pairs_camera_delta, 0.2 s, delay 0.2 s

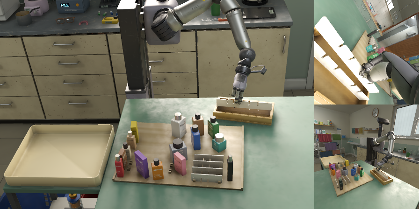R 349 -15 1770, -11 87 48, -33 42 -84, 0, tips 13 34 104, 20 42 106, 5 43 105, -8 37 47. Base. Camera 1102, -8 -82 -57

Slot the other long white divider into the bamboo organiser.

position x=+0 y=+7 z=+1 rotation rx=-0.5 ry=+0.2 rz=-0.4 thumb thumb_x=+5 thumb_y=+33 thumb_z=-21 index index_x=-6 index_y=-19 index_z=-10 middle middle_x=-2 middle_y=-17 middle_z=-11 ring ring_x=+0 ring_y=+0 ring_z=+0 | base forward=+0 left=+0 turn_left=+0.0
